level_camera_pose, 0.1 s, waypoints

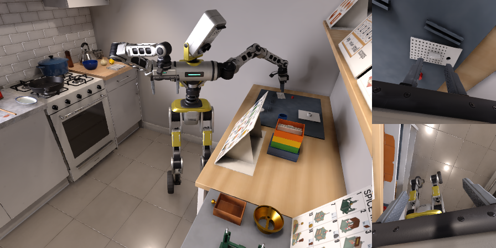R -102 448 1022, 0 100 0, -100 0 -7, 110. L 779 687 1621, 20 98 -5, 24 0 97, 44. Base. Camera 1632, 0 53 85, 100 0 0
R475612506500600500400500493110 L695672655520598495524500597044 B500500500

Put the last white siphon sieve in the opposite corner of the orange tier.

R474612506
